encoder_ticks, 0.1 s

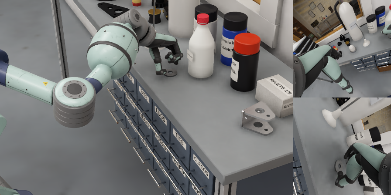R joints 54 64 -47 103 -138 74 -168, 602 -440 10, 10 -44 -89, 98 21 1, 30, tips 16 16 107, 16 78 108, 6 44 74, -10 40 66. L joints 119 8 -80 101 -97 100 -88, 446 -79 241, 0 0 -100, -100 0 0, 96, tips 15 12 123, 21 -106 124, 4 -106 125, -13 -107 122. Torso joints 327. Camera -269 -1334 763, 54 63 -56, 75 -66 -2
2667,2776,1513,3224,482,2885,137,30,16,16,107,16,78,108,6,44,74,-10,40,66,3405,2140,1136,3200,948,3187,1044,96,15,12,123,21,-106,124,4,-106,125,-13,-107,122,327

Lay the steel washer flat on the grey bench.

2660,2780,1512,3224,481,2876,139,30,16,16,107,16,78,108,6,44,75,-10,40,66,3405,2140,1136,3199,948,3187,1044,96,15,12,123,21,-106,124,4,-106,125,-13,-107,122,327
